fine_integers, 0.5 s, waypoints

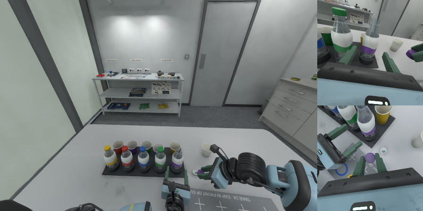R 483 -103 140, 26 50 -83, 89 -46 0, 29. L 481 11 104, 98 4 -18, 4 -100 -1, 76. Base. Camera 172 23 646, 84 22 -49, 25 -97 0
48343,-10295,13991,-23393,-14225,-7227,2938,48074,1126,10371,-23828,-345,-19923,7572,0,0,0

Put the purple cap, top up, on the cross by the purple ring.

43435,-19530,7311,-27203,-8233,-8408,53,45693,1262,10416,-23871,-241,-19960,7572,1,-7,0
